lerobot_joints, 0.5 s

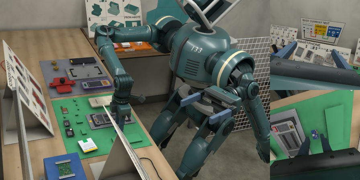R joints 92 15 -105 95 -89 76 -87, 427 -8 36, 0 0 -100, 23 97 0, 33. L joints 6 50 37 140 -129 70 13, 432 383 356, 99 -3 -11, -4 -99 -13, 110. Torso joints 341. Base. Camera 1058 868 862, -53 -67 -51, -82 57 10
{"right_j1.pos": 92.0, "right_j2.pos": 14.7, "right_j3.pos": -104.8, "right_j4.pos": 94.5, "right_j5.pos": -89.1, "right_j6.pos": 75.8, "right_j7.pos": -87.1, "right_grip.pos": 30, "left_j1.pos": 5.8, "left_j2.pos": 50.3, "left_j3.pos": 37.4, "left_j4.pos": 140.0, "left_j5.pos": -128.6, "left_j6.pos": 69.7, "left_j7.pos": 12.8, "left_grip.pos": 100, "t1.pos": 340.6, "forward.pos": 0.0, "left.pos": 0.0, "turn_left.pos": 0.0}

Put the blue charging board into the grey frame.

{"right_j1.pos": 89.8, "right_j2.pos": 14.3, "right_j3.pos": -106.2, "right_j4.pos": 93.6, "right_j5.pos": -91.1, "right_j6.pos": 74.0, "right_j7.pos": -87.0, "right_grip.pos": 30, "left_j1.pos": 5.8, "left_j2.pos": 50.3, "left_j3.pos": 37.4, "left_j4.pos": 140.0, "left_j5.pos": -128.6, "left_j6.pos": 69.7, "left_j7.pos": 12.8, "left_grip.pos": 100, "t1.pos": 340.7, "forward.pos": 0.0, "left.pos": 0.0, "turn_left.pos": 0.0}
